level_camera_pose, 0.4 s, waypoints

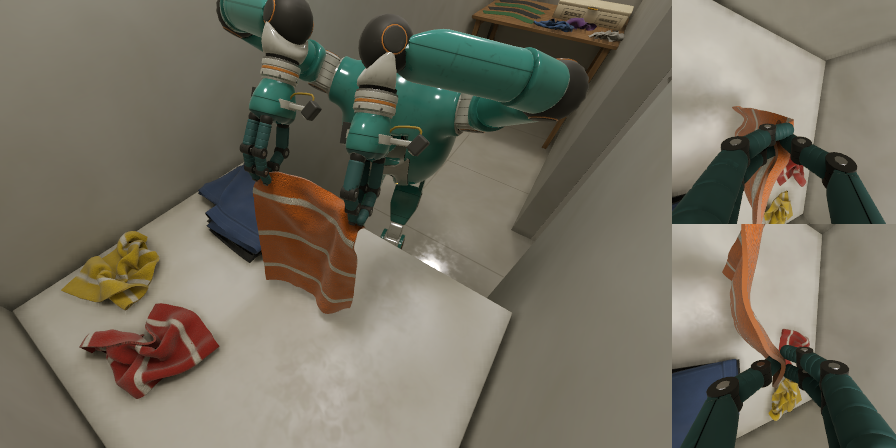R -116 345 407, -21 83 -52, -44 -56 -70, 0, tips 0 -11 147, 12 4 148, -12 5 147. L 36 347 316, -14 83 -55, -44 -55 -71, 0, tips 0 4 143, 12 2 144, -12 -8 147. Base. Camera 1490, 2 76 65, 100 -2 0
R471586352479583448456444430000t500500500i500500500m500500500 L509587329486583445456445429000t500500500i500500500m500500500 B500500500

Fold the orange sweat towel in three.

R471586352479583448456444429000t500531481i500476486m500478488 Lt500477485i500514491m500523488
